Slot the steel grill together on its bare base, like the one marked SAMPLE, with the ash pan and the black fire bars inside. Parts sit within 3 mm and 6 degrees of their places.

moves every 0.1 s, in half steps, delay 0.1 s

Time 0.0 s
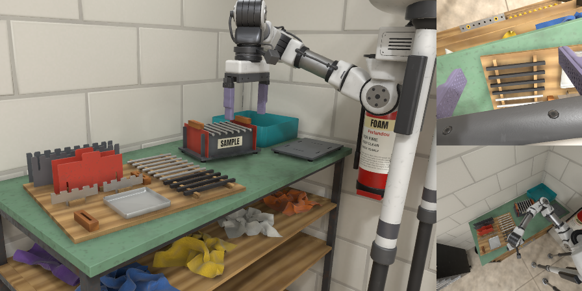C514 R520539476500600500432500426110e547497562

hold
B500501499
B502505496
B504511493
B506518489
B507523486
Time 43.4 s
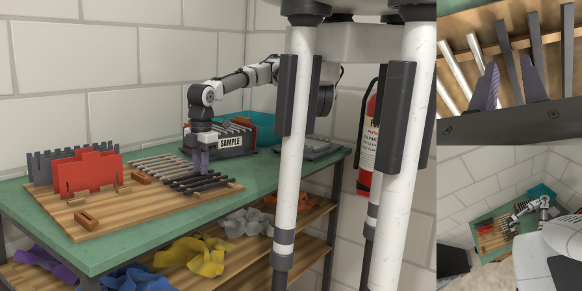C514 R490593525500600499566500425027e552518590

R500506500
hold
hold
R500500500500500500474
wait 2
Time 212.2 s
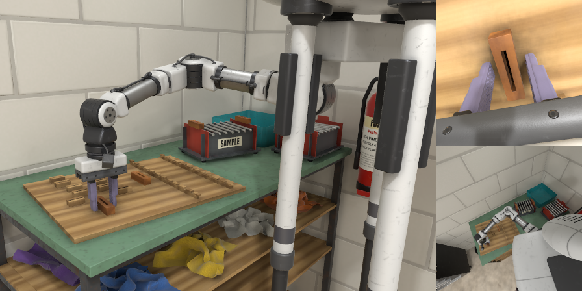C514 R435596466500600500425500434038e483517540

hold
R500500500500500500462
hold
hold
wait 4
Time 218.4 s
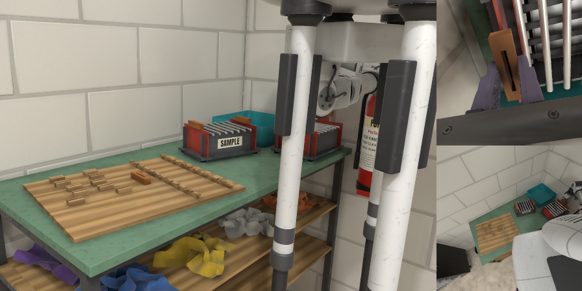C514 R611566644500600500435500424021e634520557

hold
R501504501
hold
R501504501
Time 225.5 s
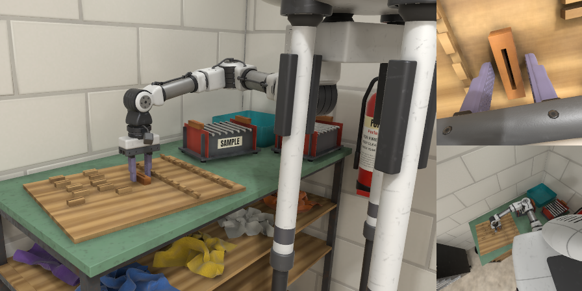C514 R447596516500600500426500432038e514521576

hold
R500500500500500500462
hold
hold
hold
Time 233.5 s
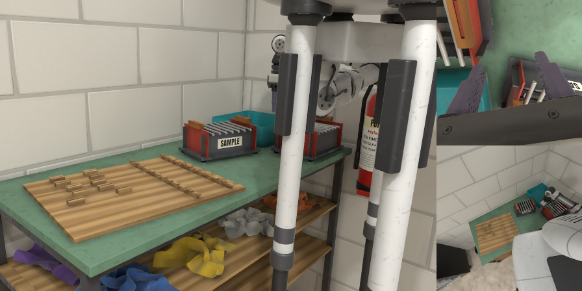C514 R554554597500600500453500411060e633509555

R386478470499466501500e426476567
R400480475499472501500
R424484481499478501500
R460492490500488500500
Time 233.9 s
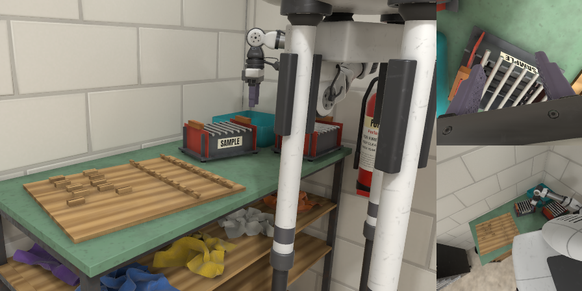C514 R532549591500600500475500403060e618504569

R487498496
hold
hold
hold
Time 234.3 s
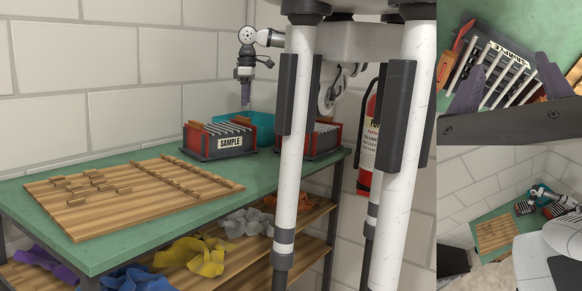C514 R526548589500600500481500402060e614504572

hold
hold
hold
hold
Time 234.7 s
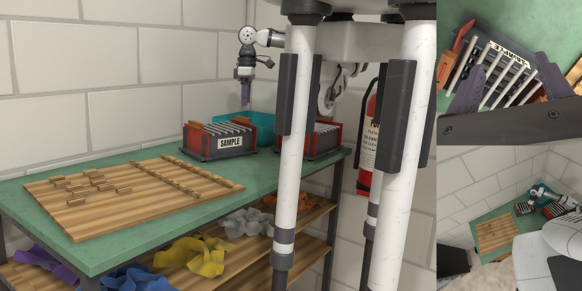C514 R526548589500600500481500402060e614504572

hold
hold
hold
hold
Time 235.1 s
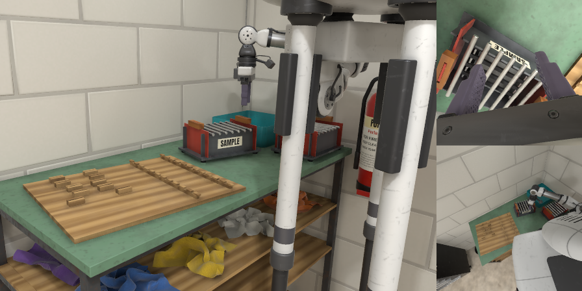C514 R526548589500600500481500402060e614504572

done
